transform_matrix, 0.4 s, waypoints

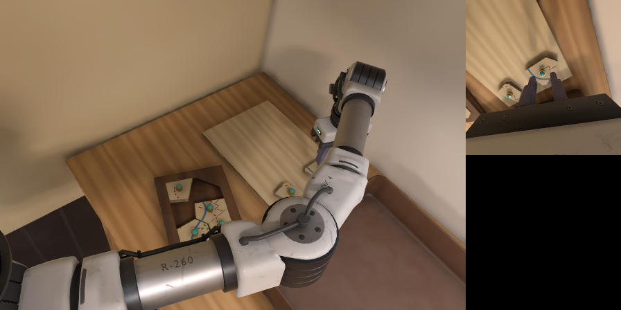R 900 -37 864, 0 1 -100, 92 -39 0, 28. Base. Camera 323 -242 1530, 48 40 -78, 73 -68 10
matrix: 0.393 0.920 0.003 0.900 0.920 -0.393 0.009 -0.037 0.009 -0.001 -1.000 0.864; gripper: 0.028
base: 0.000 0.000 0.000

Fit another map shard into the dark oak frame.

matrix: 0.393 0.919 0.007 0.901 0.919 -0.393 0.007 -0.037 0.009 0.004 -1.000 0.858
base: -0.001 0.000 0.000
